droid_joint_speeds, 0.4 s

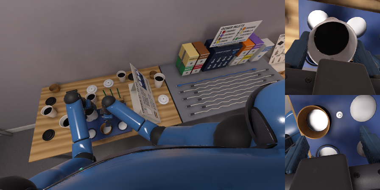R joints -41 16 79 12 -84 -46, 426 147 148, 1 28 -96, 100 -5 -1, 94. L joints 6 7 97 1 -96 -6, 507 257 173, 15 0 -99, 0 -100 0, 79. Torso joints 845. Base. Head -14 60. Camera 95 -16 954, 48 -12 -87, -25 -97 0

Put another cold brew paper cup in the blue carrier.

[0.34, 0.11, 0.29, -0.08, -0.41, 0.22, 0.00, -0.32, 0.00, 0.04, -0.05, -0.04, 0.31, 0.18, 0.000, 0.000, 0.000, 0.000, 0.00, 0.00]
